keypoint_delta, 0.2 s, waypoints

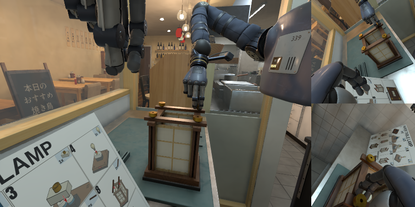R 154 141 557, 0 100 0, -33 0 -94, 17, tips 15 30 124, 25 62 125, 6 62 125, -10 43 56, -22 42 51. L -32 -4 153, 0 100 0, -5 0 -100, 20, tips 15 -29 124, 24 -65 125, 6 -64 125, -10 -40 66, -21 -39 60. Base. Camera 380, 1 24 97, 100 -2 0

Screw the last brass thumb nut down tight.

R500500500498500484503500514t503511497i498492498m500497499r500500500l501499501 L500500499500500496501500505t500500500i500500500m500500500r500500499l501500499 B500500500
